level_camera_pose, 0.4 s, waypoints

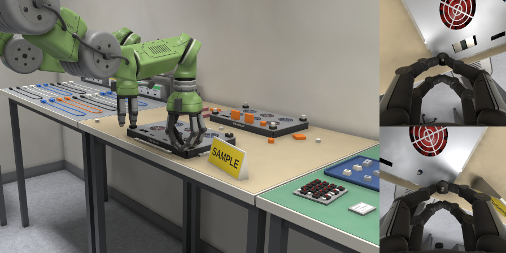R -10 342 1077, 1 100 -3, 92 -2 -38, 18, tips 17 -17 145, 18 17 146, -18 4 146, -18 -5 145. L -198 336 1290, -2 100 2, 28 2 -96, 9, tips 19 11 144, 18 -14 145, -18 -6 144, -18 3 144. Base. Camera 382, 0 26 97, 100 -1 0
R497585519501600497592498462018t500500500i500500500m500500500r500500500 L451584572498600502528502404009t500500500i500500500m500500500r500500500 B500500500

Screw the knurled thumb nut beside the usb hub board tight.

R497586520500600497584498446003t501531483i500456470m500457464r500541467 L451585573498600501528502404000t499473484i500541472m500540470r500461469
